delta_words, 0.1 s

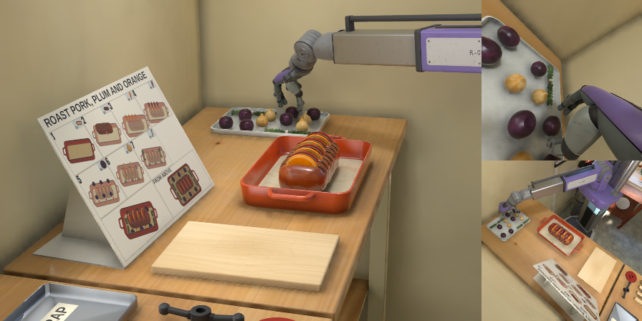R 126 602 2171, 20 95 25, -67 -5 74, 50, tips 15 15 122, 24 80 123, 6 80 123, -9 32 78, -18 32 70. Base. Camera 648, -1 33 94, 100 2 0

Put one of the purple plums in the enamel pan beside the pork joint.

R down 16t500500500i500500500m500500500r500499499l501500500 B500500500
